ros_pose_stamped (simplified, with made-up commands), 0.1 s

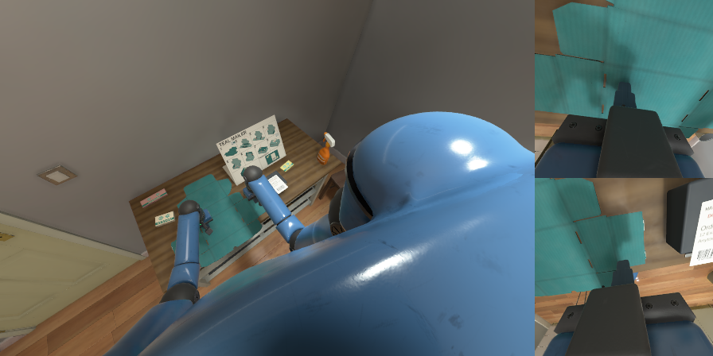R 449 -216 93, 0 1 -100, 0 -100 -1, 0. L 493 49 24, 0 -3 -100, -1 -100 3, 0. Base. Camera 88 -40 907, 45 -31 -84, -57 -82 0
right_pose: {position: {x: 0.4491, y: -0.2161, z: 0.0931}, orientation: {x: -1.000, y: 0.000, z: 0.000, w: 0.005}}
right_gripper: {position: 0.0000}
left_pose: {position: {x: 0.4933, y: 0.0488, z: 0.0241}, orientation: {x: 1.000, y: -0.004, z: 0.000, w: 0.015}}
left_gripper: {position: 0.0000}
base: {forward: 0.0000, left: 0.0000, turn_left: 0.000}

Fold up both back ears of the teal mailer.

right_pose: {position: {x: 0.4647, y: -0.1675, z: 0.0757}, orientation: {x: -1.000, y: 0.004, z: -0.001, w: 0.014}}
left_pose: {position: {x: 0.4931, y: 0.0488, z: 0.0249}, orientation: {x: 1.000, y: -0.004, z: 0.001, w: 0.015}}
base: {forward: -0.0001, left: 0.0002, turn_left: 0.000}
